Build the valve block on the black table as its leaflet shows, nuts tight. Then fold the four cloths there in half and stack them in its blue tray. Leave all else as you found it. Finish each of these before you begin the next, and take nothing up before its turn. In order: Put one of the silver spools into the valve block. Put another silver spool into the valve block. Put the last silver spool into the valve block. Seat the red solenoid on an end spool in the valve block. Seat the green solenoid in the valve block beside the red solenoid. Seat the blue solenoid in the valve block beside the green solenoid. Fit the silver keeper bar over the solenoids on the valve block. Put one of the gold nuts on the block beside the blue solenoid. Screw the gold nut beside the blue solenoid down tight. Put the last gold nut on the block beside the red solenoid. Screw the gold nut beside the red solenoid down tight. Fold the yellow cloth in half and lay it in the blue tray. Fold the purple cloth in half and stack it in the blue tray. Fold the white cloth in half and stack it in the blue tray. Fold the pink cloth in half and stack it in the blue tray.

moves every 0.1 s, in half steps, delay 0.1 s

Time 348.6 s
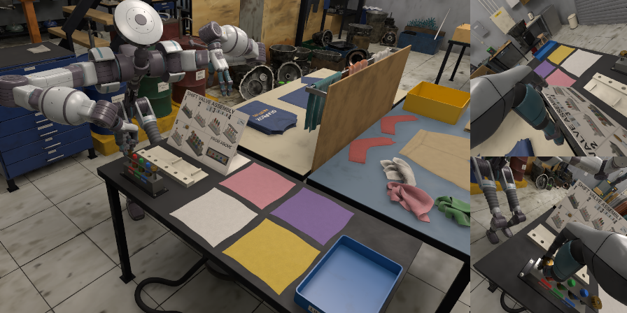C533 R391703573499600500551500586009t518537653i525577654m509556579e278645583 L483650636500600500445500584119t522514652i530370654m506370654e532640746

R501500498499526498500
R500500500500528500500
R500500500500528500500
R500500500500528500500
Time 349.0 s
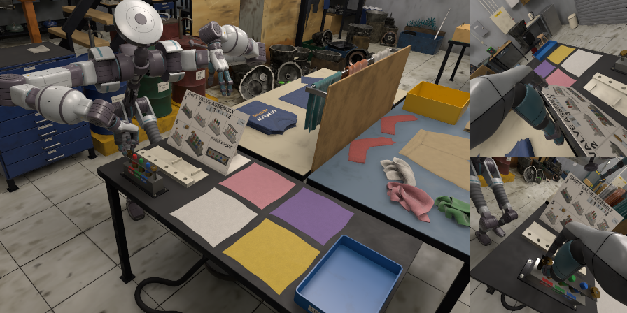C533 R391703572499600500564500577009t521537653i525577655m509556579e274645585 L483650636500600500445500584119t522514652i530370654m506370654e532640746

R500500500499524498500e475496514
R500500500499516498500
R500500500500512500500
R500500500500510500500
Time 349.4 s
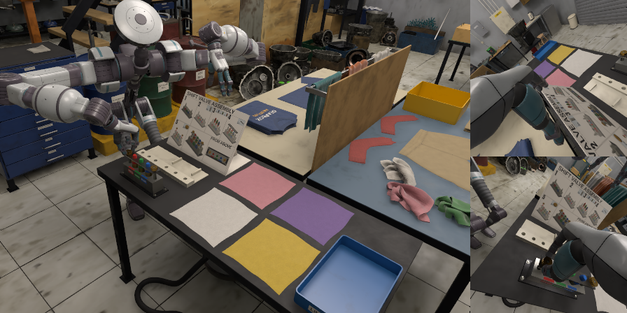C533 R391703572500600500574500567009t521537653i525577655m509556579e270645587 L483650636500600500445500584119t522514652i530370654m506370654e532640746

R500500500500510500500
R500500500500510500500
R500500500500510500500
R500500500500510500500
